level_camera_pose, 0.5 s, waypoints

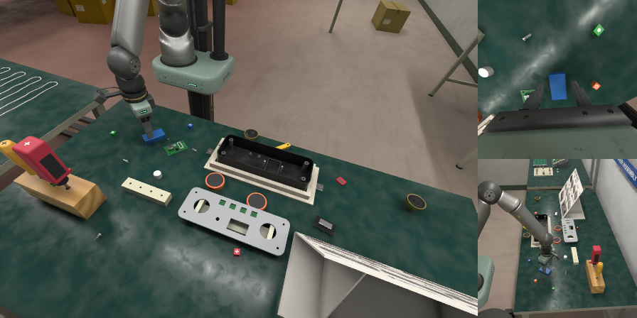R -276 504 551, 0 100 0, -57 0 82, 56. Base. Camera 550, 5 76 65, 100 -6 0
R431626388500600500443500582056 B500500500

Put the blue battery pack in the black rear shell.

R431634388500600500442500582056
